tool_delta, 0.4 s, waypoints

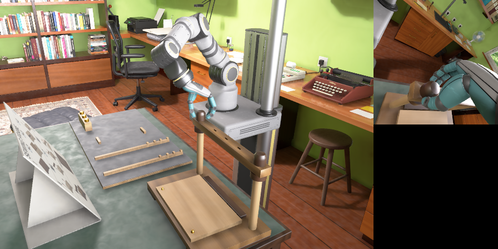R 44 372 885, 0 100 -1, 100 0 -7, 32, tips 13 17 105, 20 62 105, 6 62 106. Base. Camera 620, 0 42 91, 100 0 0

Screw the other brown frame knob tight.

R500500502500501489478t500510499i499494499m500494499 B500500500
